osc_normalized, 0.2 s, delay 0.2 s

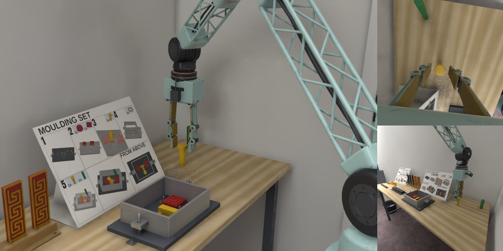R 421 -752 87, 0 0 -100, -81 58 0, 62. Base. Camera 515 907 702, -7 -95 -31, -100 6 2

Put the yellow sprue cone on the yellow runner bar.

[0.000, 0.000, 0.000, 0.000, 0.000, 0.000, 0.72, 0.000, 0.000, 0.000]
